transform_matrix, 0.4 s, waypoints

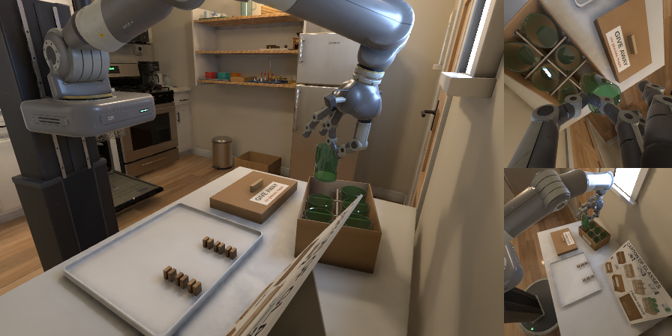R 723 134 218, -21 20 -96, -71 65 29, 0, tips 0 -10 175, 30 94 176, 0 10 177, -30 94 176. Base. Camera 729 -565 421, -30 88 -36, 94 33 1
matrix: -0.675 -0.707 -0.212 0.723 -0.738 0.646 0.196 0.134 -0.002 0.288 -0.958 0.218; gripper: 0.000; thumb: 0.000 -0.010 0.175; index: 0.030 0.094 0.176; middle: 0.000 0.010 0.177; ring: -0.030 0.094 0.176
base: 0.000 0.000 0.000

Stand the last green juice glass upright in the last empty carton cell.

matrix: -0.653 -0.727 -0.213 0.723 -0.757 0.619 0.208 0.133 -0.019 0.297 -0.955 0.158; thumb: 0.000 0.008 0.166; index: 0.030 0.095 0.176; middle: 0.000 -0.020 0.160
